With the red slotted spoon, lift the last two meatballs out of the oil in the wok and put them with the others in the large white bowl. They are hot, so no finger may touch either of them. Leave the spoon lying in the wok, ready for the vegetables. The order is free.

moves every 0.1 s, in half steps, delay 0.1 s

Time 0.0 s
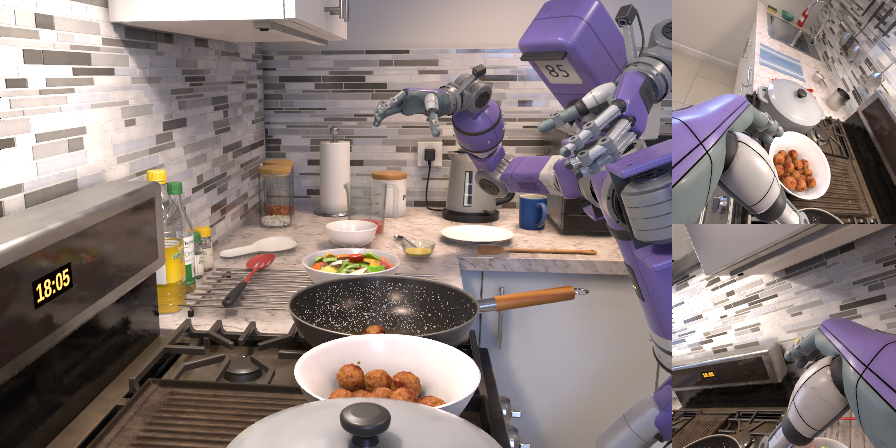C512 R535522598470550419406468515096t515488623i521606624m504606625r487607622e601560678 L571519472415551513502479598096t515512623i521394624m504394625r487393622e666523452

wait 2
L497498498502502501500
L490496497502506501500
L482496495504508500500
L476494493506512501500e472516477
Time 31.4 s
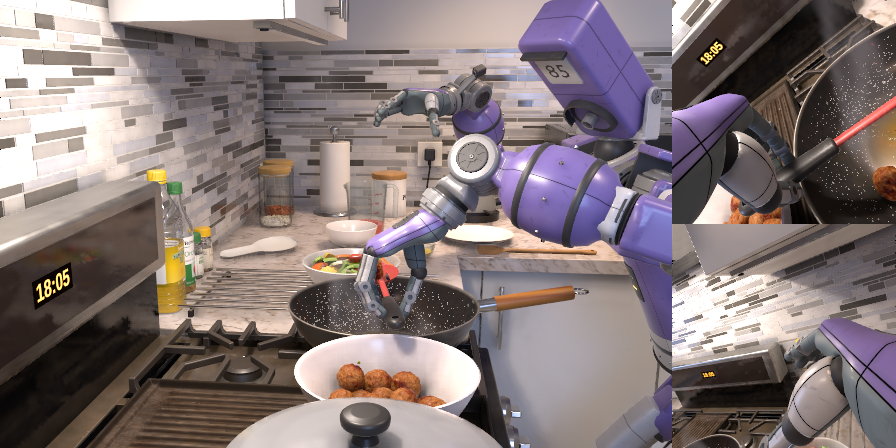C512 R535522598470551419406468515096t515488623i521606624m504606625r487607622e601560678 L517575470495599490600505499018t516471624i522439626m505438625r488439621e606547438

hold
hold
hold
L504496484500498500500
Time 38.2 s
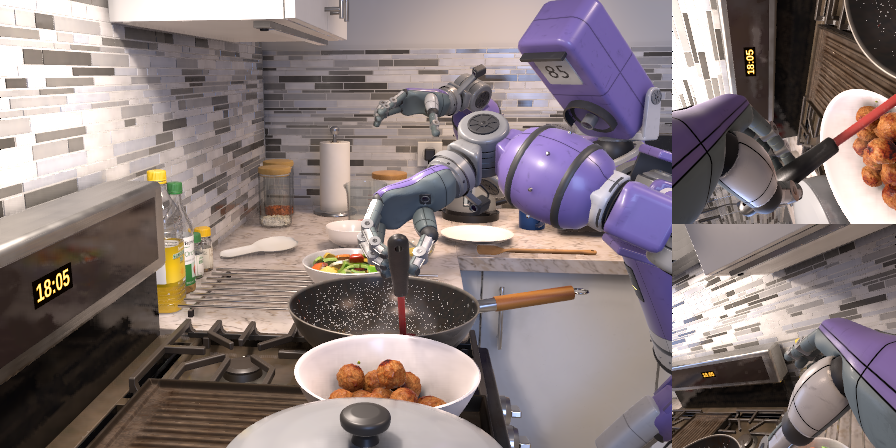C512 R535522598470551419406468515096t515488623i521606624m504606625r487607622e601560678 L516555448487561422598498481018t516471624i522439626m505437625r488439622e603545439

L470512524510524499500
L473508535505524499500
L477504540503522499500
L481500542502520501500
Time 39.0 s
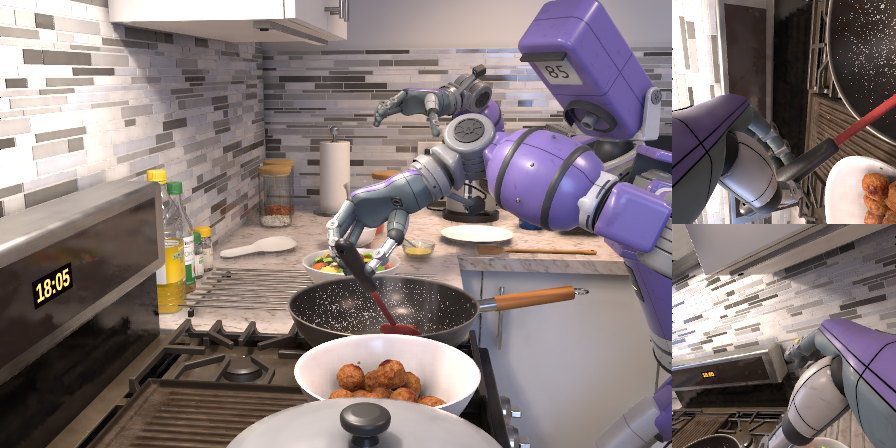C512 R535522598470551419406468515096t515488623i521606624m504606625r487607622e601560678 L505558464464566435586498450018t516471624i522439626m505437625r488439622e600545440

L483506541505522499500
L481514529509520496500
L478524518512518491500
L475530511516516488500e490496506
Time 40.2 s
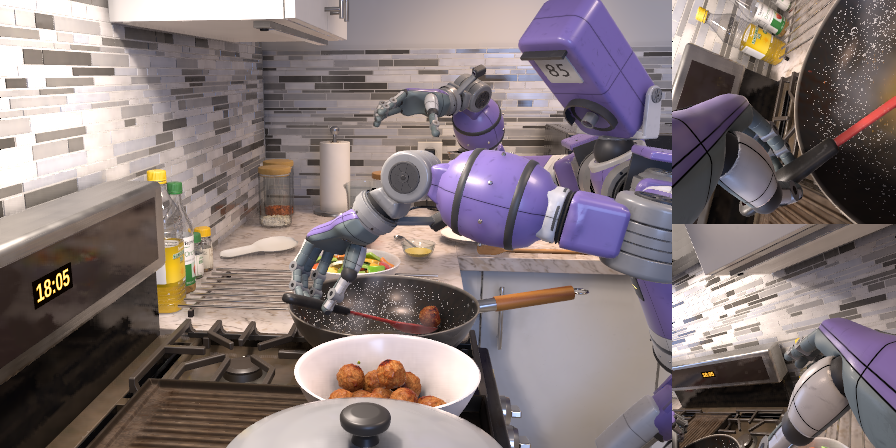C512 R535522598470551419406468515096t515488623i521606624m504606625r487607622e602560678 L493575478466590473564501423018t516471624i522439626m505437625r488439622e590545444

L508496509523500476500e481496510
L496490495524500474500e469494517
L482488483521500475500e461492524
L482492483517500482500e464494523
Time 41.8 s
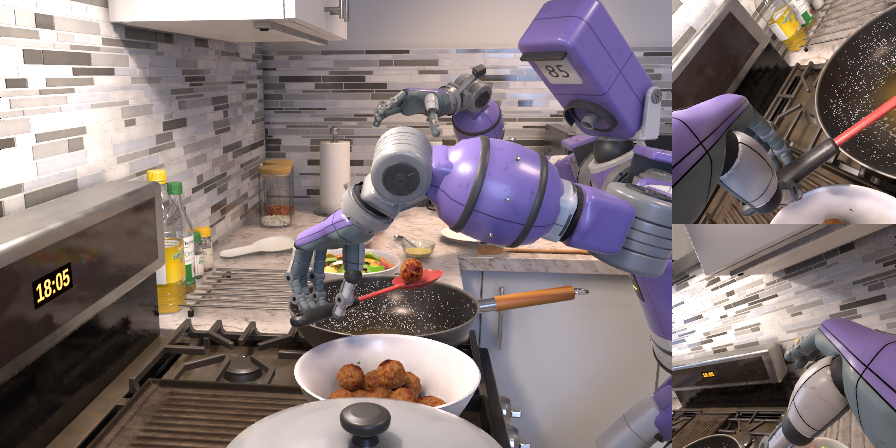C512 R535522598470550419406468515096t515488623i521606624m504606625r487607622e601560678 L496570456490599495577504436018t516471624i522439626m505437625r488439622e587543446

L528476399499474502500
L529478401498474503500
L533476399496472502500
L534478400497472501500
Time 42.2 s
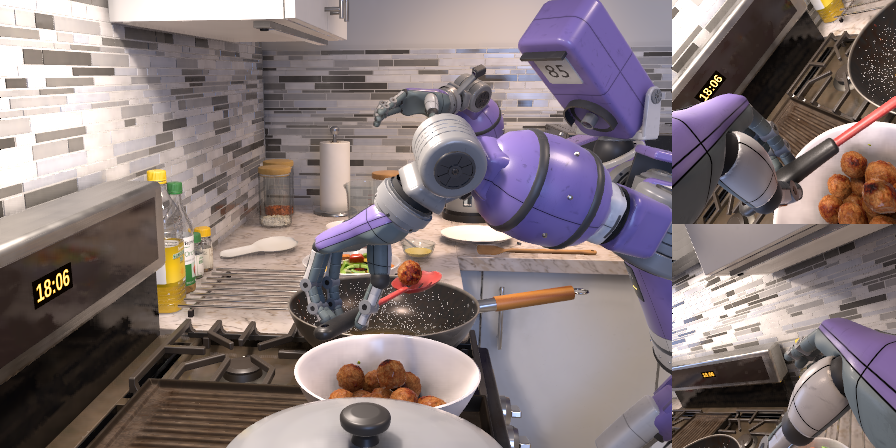C512 R535522598470550419406468515096t515488623i521606624m504606625r487607622e601560678 L502565434489599492587505452018t516471624i522439626m505437625r488439622e593543443

L535480403497472501500e521490496
L537484404496472502500
L540484403496472502500
L541486404495470501500
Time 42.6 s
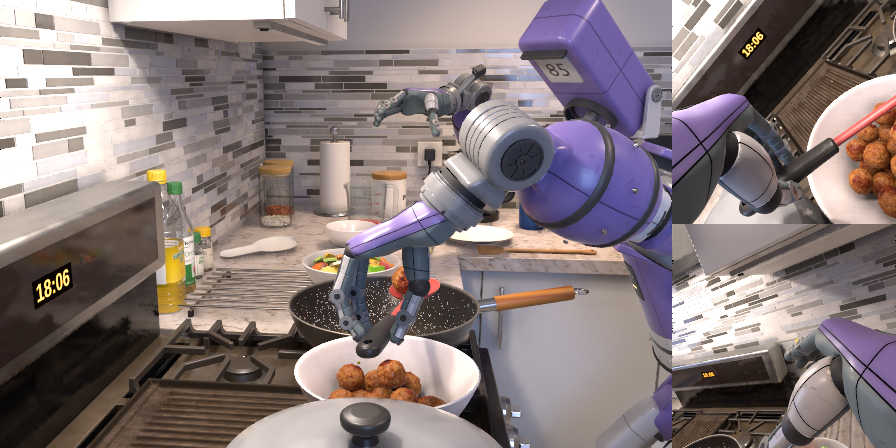C512 R535522598470551419406468515096t515488623i521606624m504606625r487607622e602560678 L511561412490599487596506471018t516471624i522439626m505437625r488439622e597541442

L542486407495468501500
L546488407493466500500
L547490409494466499500
L547490409494464499500
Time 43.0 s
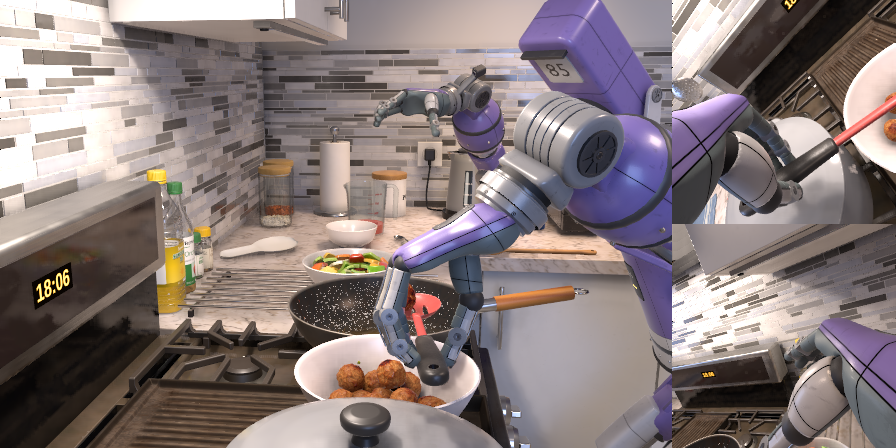C512 R535522598470551419406468515096t515488623i521606624m504606625r487607622e602560678 L519559394492598482599506491018t516471624i522439626m505437625r488439622e598540441

L544490419491466499500
L538484434487470499500
L532478449481474496500
L517470475473482494500
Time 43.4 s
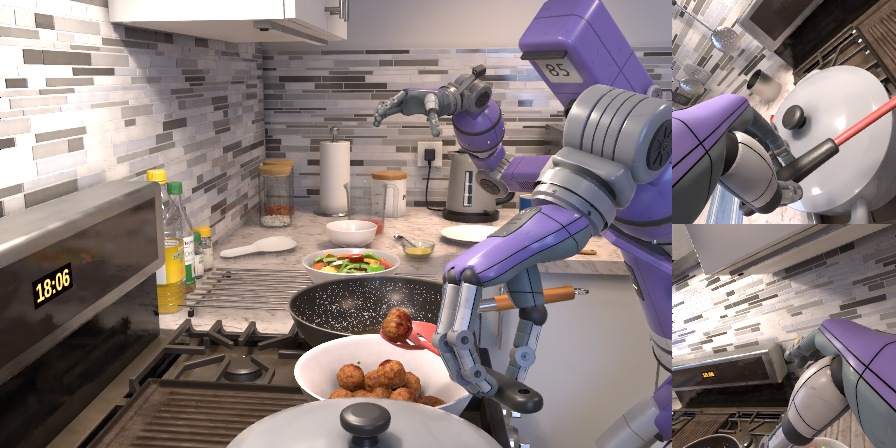C512 R535522598470551419406468515096t515488623i521606624m504606625r487607622e602560678 L530556375499596473598506519018t516471624i522439626m505437625r488439622e598537442

L503464502468492491500
L495464520465498489500
L490464529465500489500
L489464535468500491500
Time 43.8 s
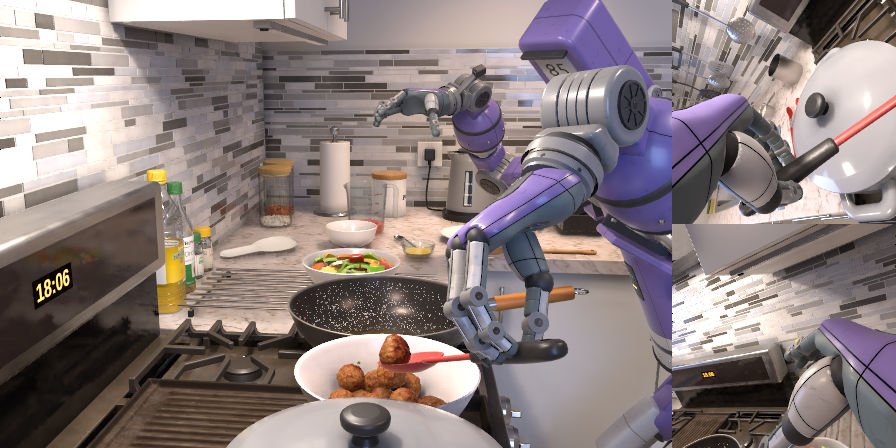C512 R535522598470551419406468515096t515488623i521606624m504606625r487607622e602560678 L532549374507588454597505523018t516471624i522439626m505437625r488439622e603541439

L486464540468500491500
L486464545468500488500
L486464545469500489500
L487472539474502492500t503468486r500503499
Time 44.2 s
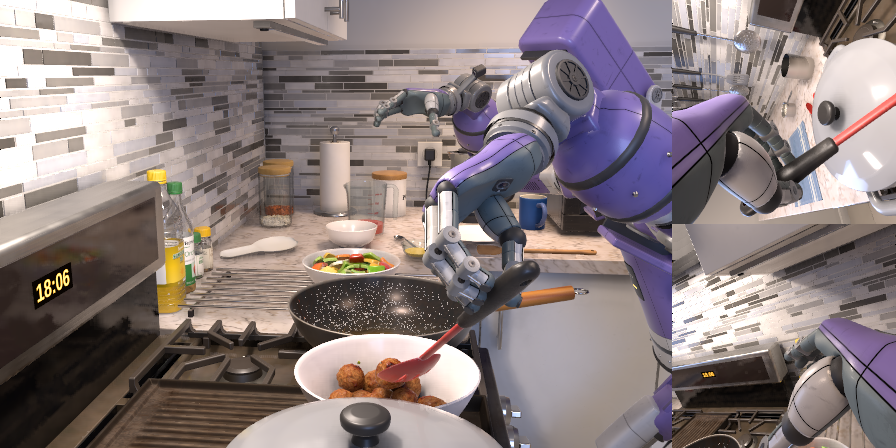C512 R535522598470551419406468515096t515488623i521606624m504606625r487607622e602560678 L529541381513573433597503523018t516471624i522439626m505437625r488439622e606543438

L491482527482502495500
L497492514
L498498503498500499500
hold
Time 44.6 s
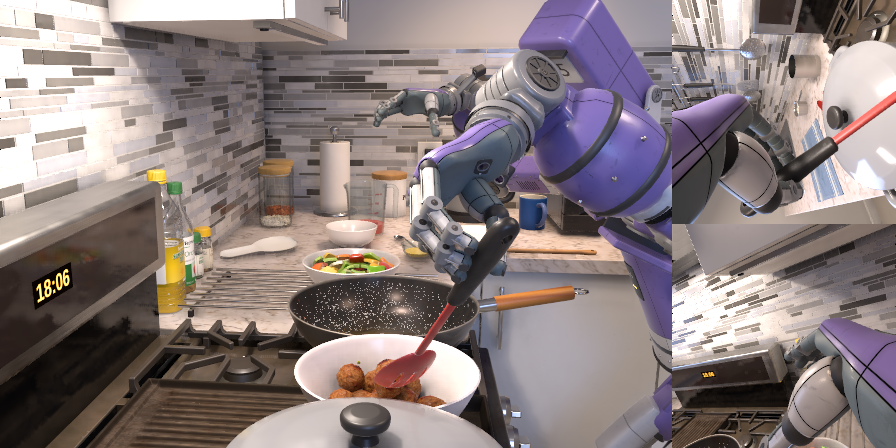C512 R535522598470551419406468515096t515488623i521606624m504606625r487607622e602560678 L527536387516562423598502521018t516470624i522439626m505437625r488439622e605543438

L500500500
L500496500502500501500
L499480497504500500500
L498464496510502499500
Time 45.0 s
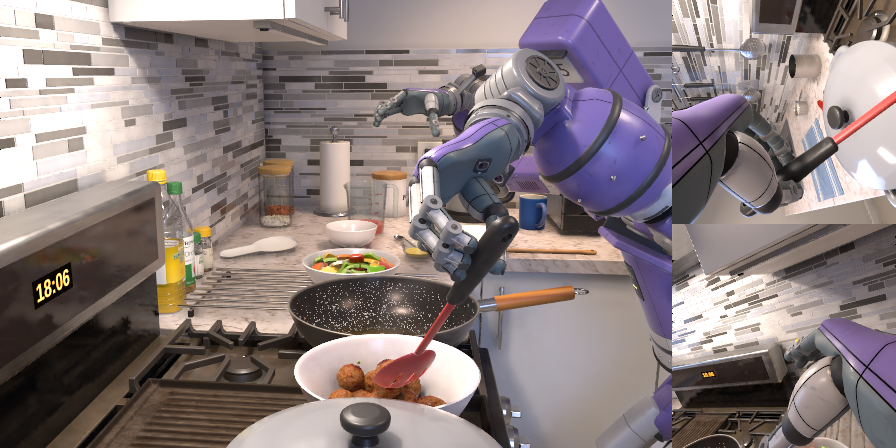C512 R535522598470551419406468515096t515488623i521606624m504606625r487607622e602560678 L527535387516563424598502522018t516470624i522439626m505437625r488439622e605543439

L489454512515510497500
L479456532517518498500
L472478553516526500500
L469504565512530502500
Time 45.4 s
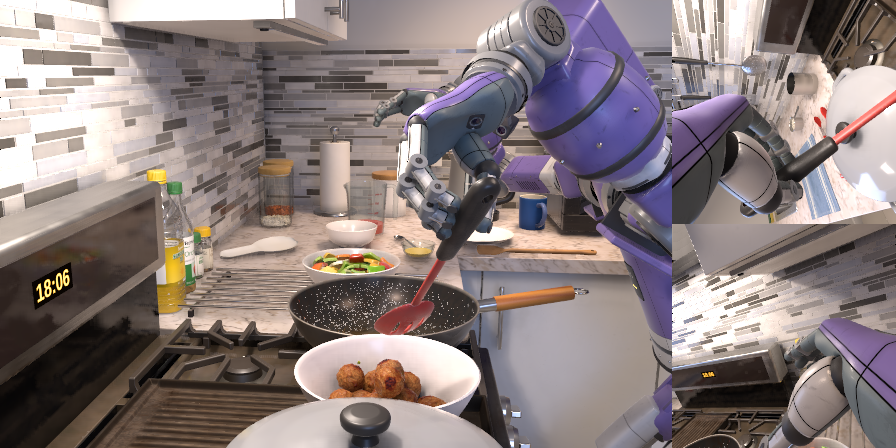C512 R535522598470551419406468515096t515488623i521606624m504606625r487607622e602560678 L524527391509571430599499512018t516470624i522439626m505437625r488439622e599537441

L467518573511532501500
L466524580511532501500
L462526587511532501500
L465524586510532503500
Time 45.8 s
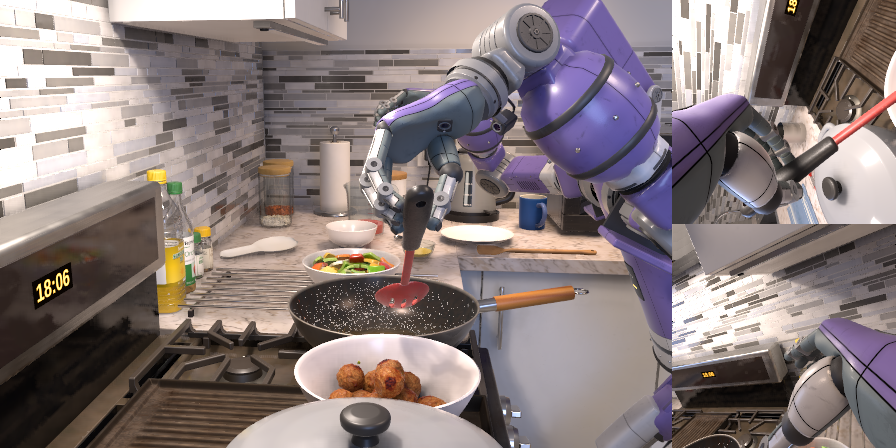C512 R535522598470551419406468515096t515488623i521606624m504606625r487607622e602560678 L516531408492576435599500488018t516470624i522439626m505437625r488439622e599539441

L465524589510532503500
L464524590511530501500
L463524592511530501500
L465522593511530501500
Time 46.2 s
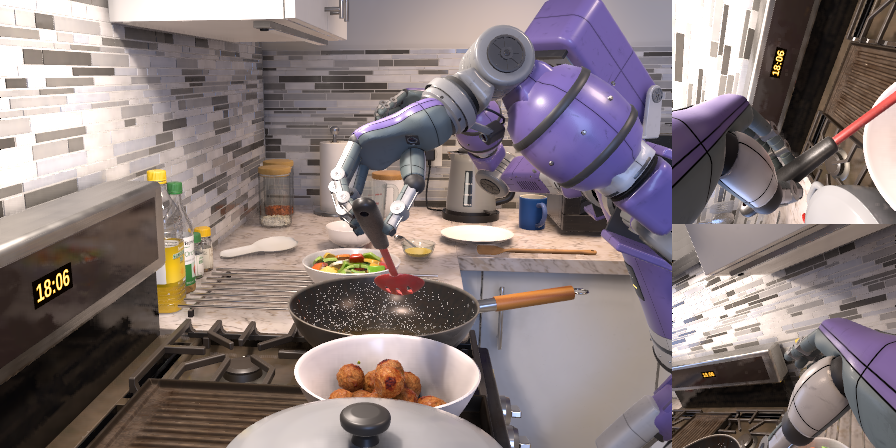C512 R535522598470551419406468515096t515488623i521606624m504606625r487607622e602560678 L507536428477579444594503465018t516470624i522438626m505437625r488439622e599540441

L468520592508530502500e493498505
L469520595508530502500e490496506
L471520592511528501500
L472524590511526501500
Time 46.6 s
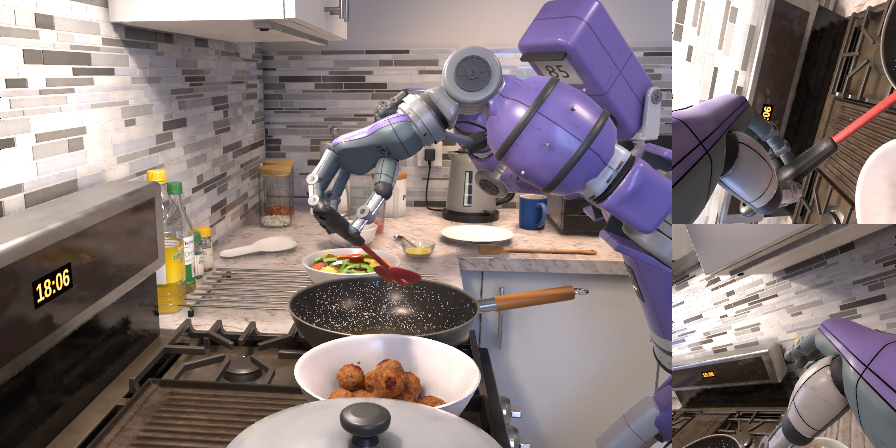C512 R535522598470551419406468515096t515488623i521606624m504606625r487607622e601560678 L500541449464582455584507446018t516470624i522439626m505437625r488439622e597540442

L472536590509526501500t501468487
L474550582510524499500
L477570561513518498500
L482584540512512495500
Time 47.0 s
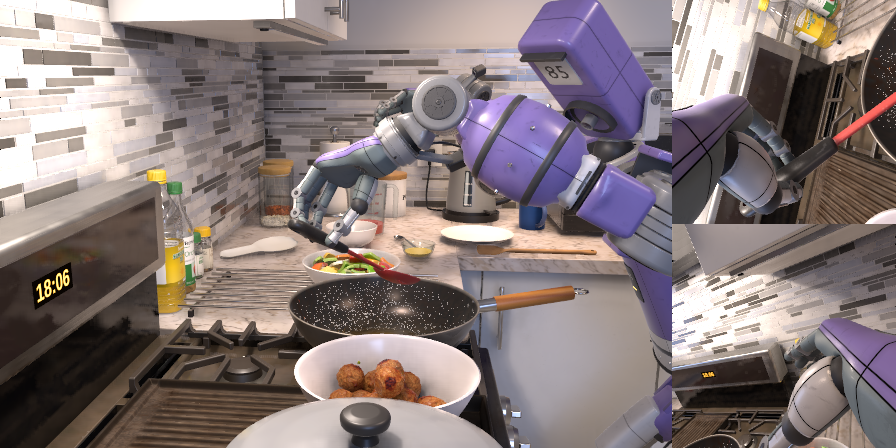C512 R535522598470551419406468515096t515488623i521606624m504606625r487607622e601560678 L493550468458585468573511432018t516471624i522439626m505437625r488439622e593541443

L487586518510508494500
L494572503509504496500
L497552498
L498528499503500499500
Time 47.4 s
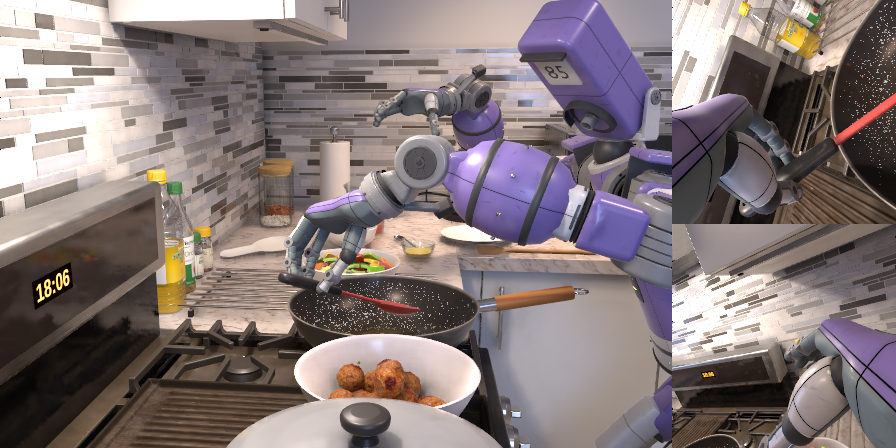C512 R535522598470551419406468515096t515488623i521606624m504606625r487607622e601560678 L491566471459588476570513430018t516471624i522439626m505437625r488439622e593546443

hold
L501504498501500498500
hold
hold
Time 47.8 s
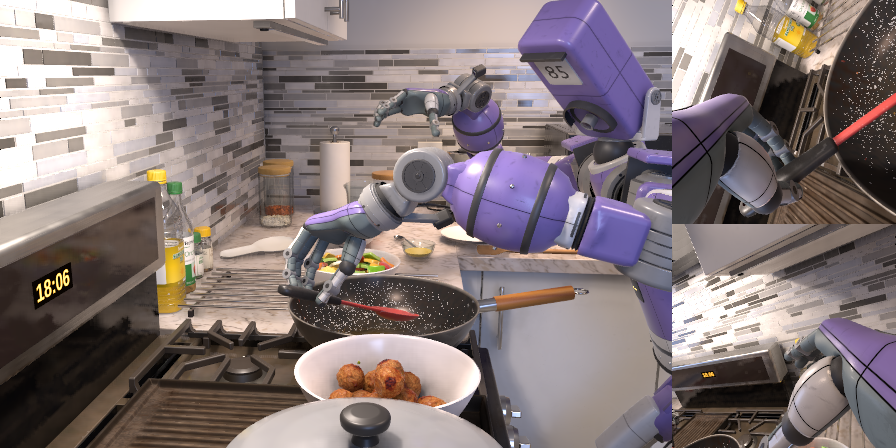C512 R535522598470551419406468515096t515488623i521606624m504606625r487607622e601560678 L491570471459588477570514430018t516471624i522439626m505437625r488439622e594547442

L500510500500498500500
L500520500499498502500
L500528500501498503500
L498528499501498503500
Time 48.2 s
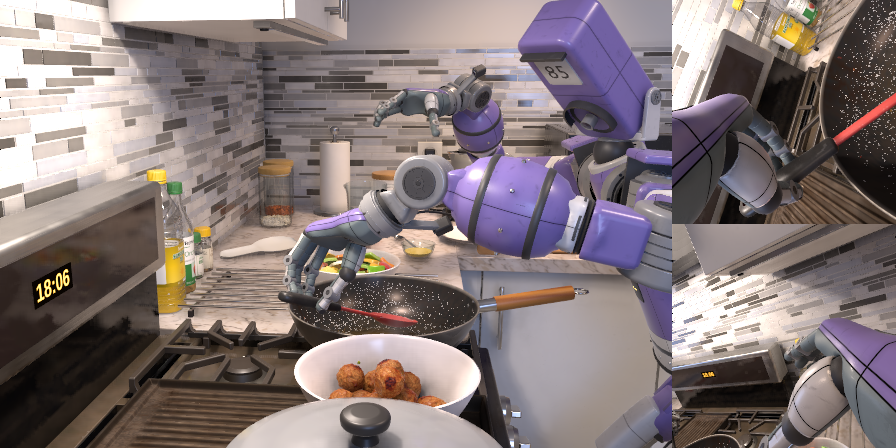C512 R535522598470551419406468515096t515488623i521606624m504606625r487607622e601560678 L491573471459588476571514431018t516471624i522439626m505437625r488439622e594547442

L500522500499498502500
L499512502499498502500
L500506500
L500502500
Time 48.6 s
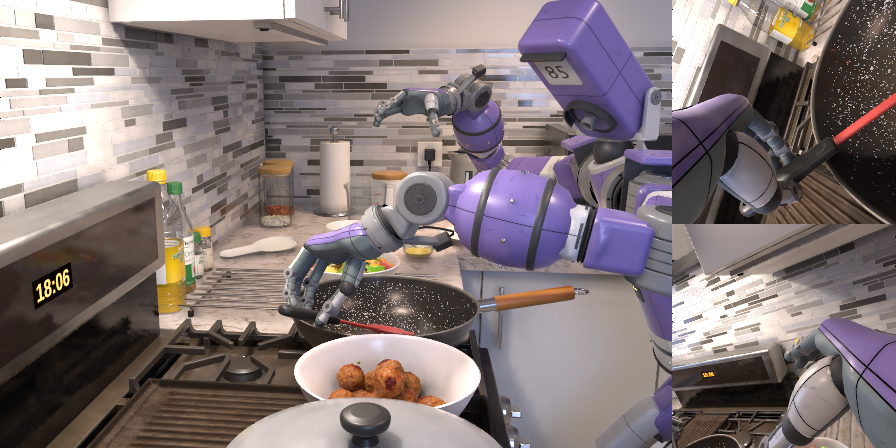C512 R535522598470551419406468515096t515488623i521606624m504606625r487607622e601560678 L490577471458587475571515432018t516471624i522439626m505437625r488439622e595548442

hold
hold
Lt501469488i498519492
Lt500485496i499510497m500504499r500501500
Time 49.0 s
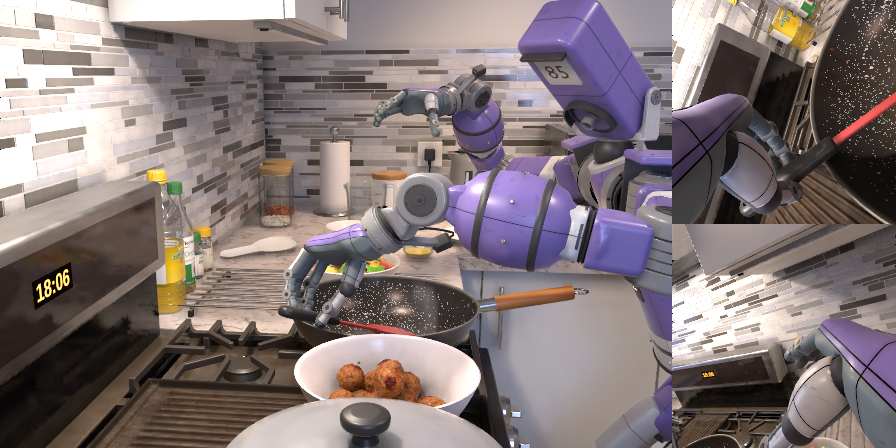C512 R535522598470551419406468515096t515488623i521606624m504606625r487607622e601560678 L490577471458587475571515432018t516471624i522439626m505437625r488439622e595549442

Lt501500500i501500500m500499500r500499500
Lt500501500i501499500
Lt500501500i500498500m500498500r500498500
Lt500501500i500498500m500498500r500497500
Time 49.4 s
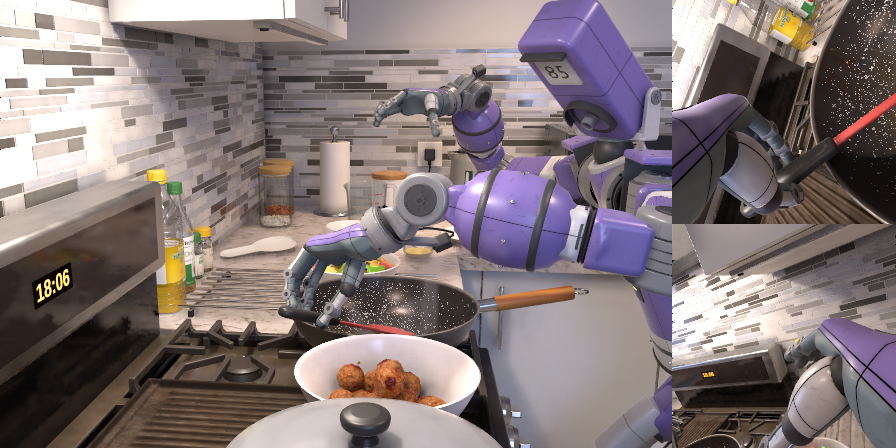C512 R535522598470551419406468515096t515488623i521606624m504606625r487607622e601560678 L490577471458587475571515432022t516473625i522437626m505436626r488438622e595548442

Lt500502500i500497500m500497500r500496500
Lt499507500i500491500m500492500r500491500
Lt499508500i500490500m500491500r500490500
Lt499505500r500492500
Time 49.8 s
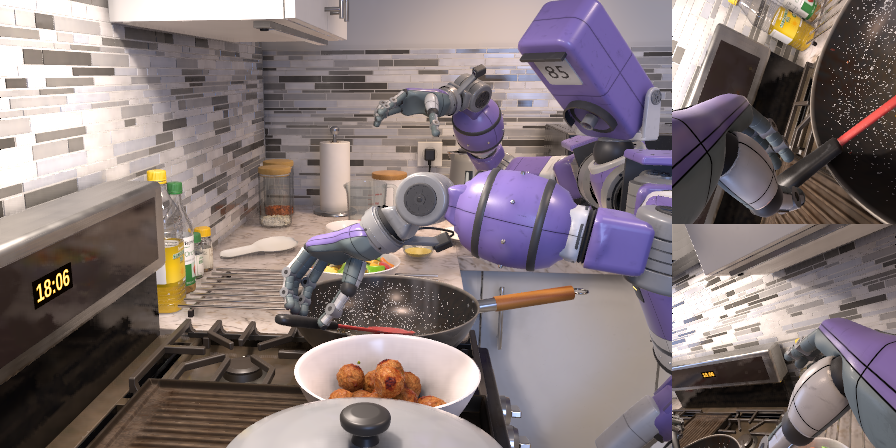C512 R535522598470551419406468515096t515488623i521606624m504606625r487607622e601560678 L490577471458587475571515432033t515478625i522430626m504430626r488431622e595548442

hold
hold
hold
hold
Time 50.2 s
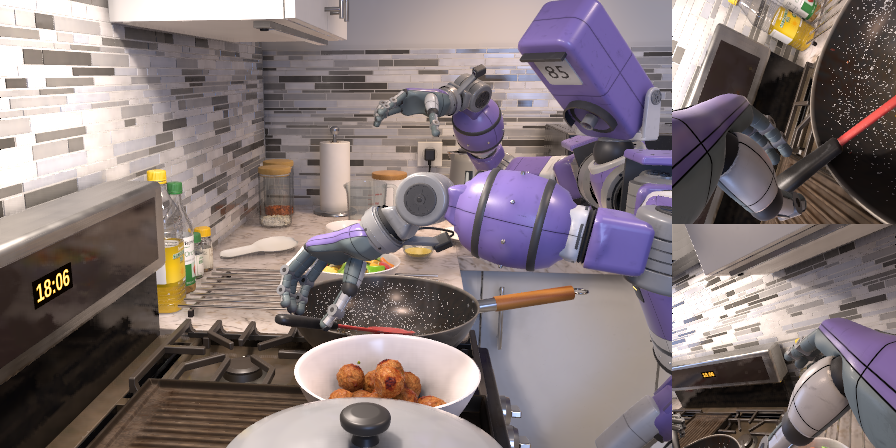C512 R535522598470551419406468515096t515488623i521606624m504606625r487607622e601560678 L490577471458587475571515432041t515481625i522425626m504425626r488425622e595548442

Lt500499500i499502500m500501500r500501500
L505492503t500504500i499496500m500496500r500496500
L510478506t500510500i500490500m500490500r500490500
L518464508t500515500i500485500m500485500r500486500
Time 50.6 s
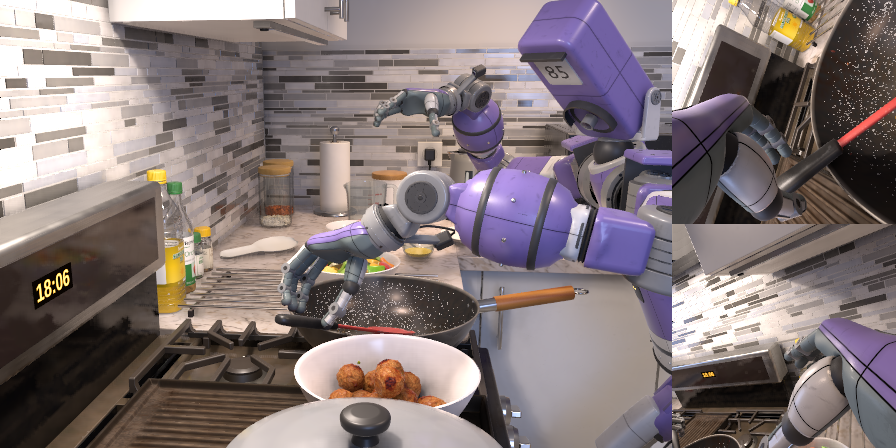C512 R535522598470551419406468515096t515488623i521606624m504606625r487607622e601560678 L491576472458587475571515432045t515483625i521423626m504423626r488423622e596548442

L523456508t500517499i500483499m500483499r500483500e510488494
L527450506t500518499i500483499m500483499r500485499e512486495
L530446501t500517498i500487499m500484500r500487500e514490496
L534444492r500492500e516494496
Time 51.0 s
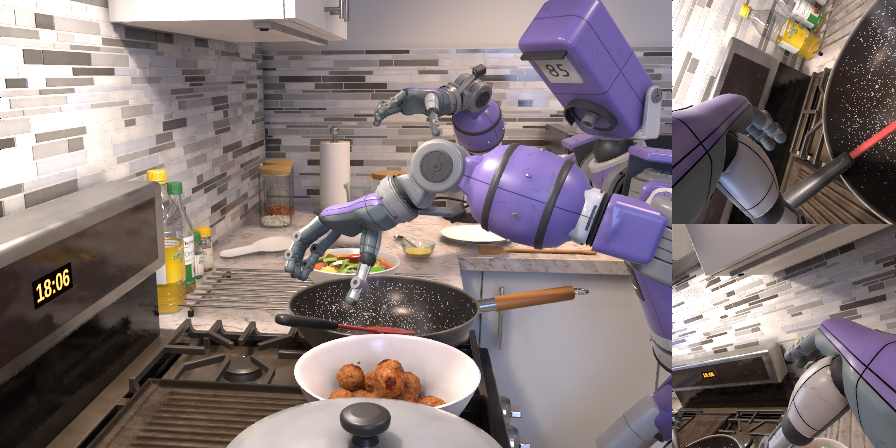C512 R535522598470551419406468515096t515488623i521606624m504606625r487607622e601560678 L496566473458587475571515432089t515505624i521401625m504401625r488402622e598546441

L540438482i500495499r500494500e522494494
L541438477r500496500e522494494
L534448480e516494496
L524464486
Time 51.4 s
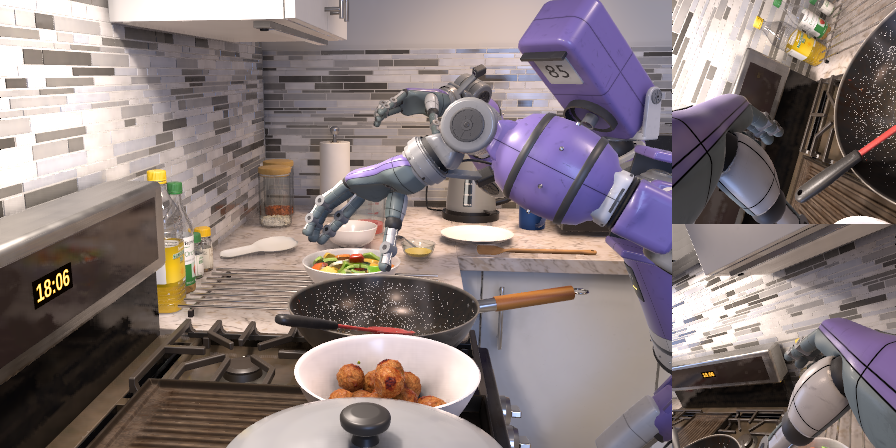C512 R535522598470551419406468515096t515488623i521606624m504606625r487607622e601560678 L505553469458587475571515432096t515513623i521394624m504394626r487394622e602545439

L514478492
L507490495
hold
hold
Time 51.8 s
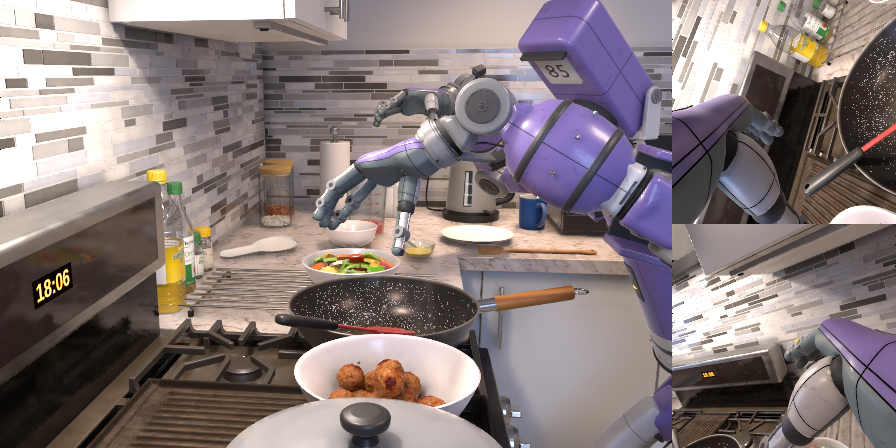C512 R535522598470551419406468515096t515488623i521606624m504606625r487607622e601560678 L508548468458587475571515432096t515513623i521394624m504394626r487393622e604544439

hold
hold
hold
hold
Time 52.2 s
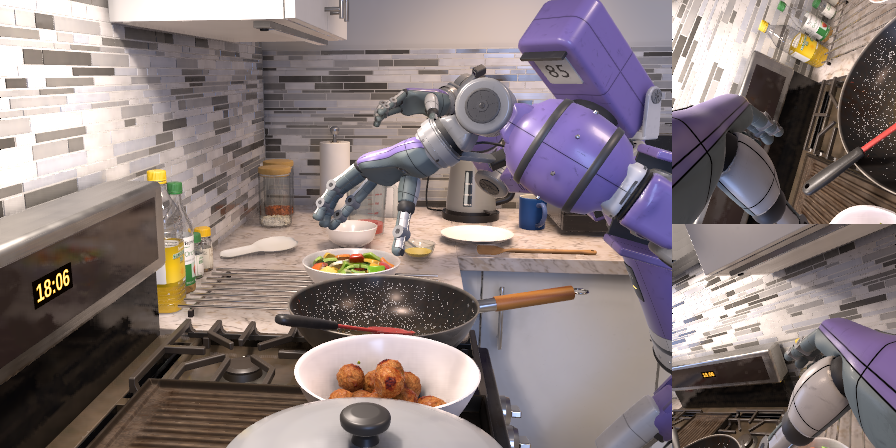C512 R535522598470551419406468515096t515488623i521606624m504606625r487607622e601560678 L508549468458587475571515432096t515513623i521394624m504394626r487393622e604544439

hold
hold
hold
hold
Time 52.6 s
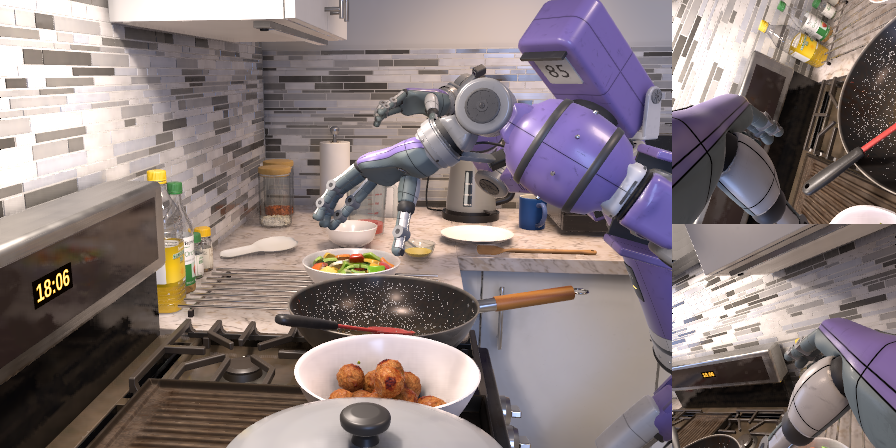C512 R535522598470551419406468515096t515488623i521606624m504606625r487607622e601560678 L508549468458587475571515432096t515513623i521394624m504394626r487393622e604544439

hold
hold
hold
hold
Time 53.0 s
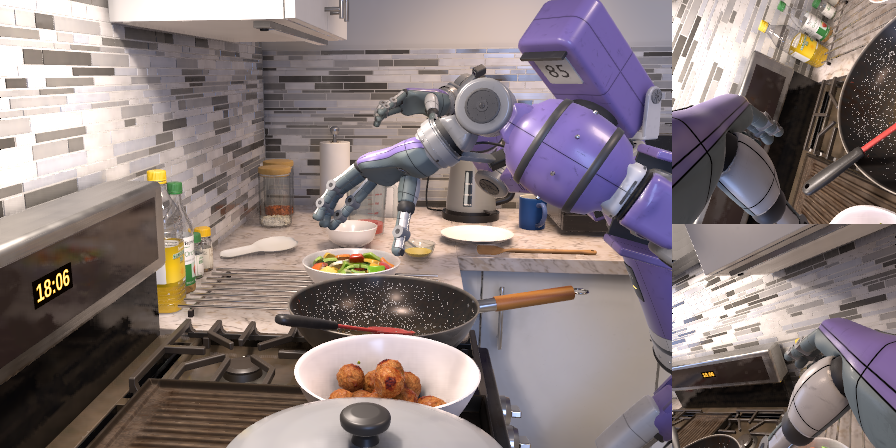C512 R535522598470551419406468515096t515488623i521606624m504606625r487607622e601560678 L508549468458587475571515432096t515513623i521394624m504394626r487393622e604544439

hold
